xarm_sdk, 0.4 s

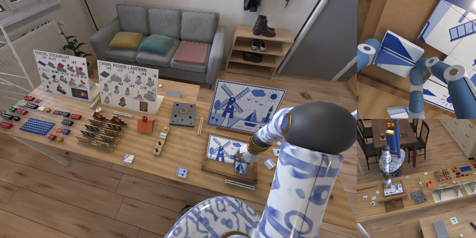R 419 159 42, -1 -1 -100, 87 50 -2, 33, tips 0 -59 148, 6 4 146, -6 4 146. Base. Head 45 54. Camera -7 203 789, 42 42 -81, 71 -71 0
arm.set_servo_cartesian([418.8, 159.4, 42.0, -179.1, -0.1, 120.0])
arm.set_gripper_position(197)
arm.move_thumb(0.0, -58.9, 148.3)
arm.move_index(6.2, 3.7, 146.3)
arm.move_middle(-6.2, 3.6, 146.3)
base.move(0.0, 0.0, 0.0)
head.move(45.0, 53.6)

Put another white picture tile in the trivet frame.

arm.set_servo_cartesian([420.5, 161.4, 40.5, -179.1, 0.2, 120.0])
arm.set_gripper_position(108)
arm.move_thumb(0.0, -54.8, 149.2)
arm.move_index(1.7, 1.1, 143.7)
arm.move_middle(-1.6, 1.2, 144.0)
base.move(-0.1, -0.1, 0.0)
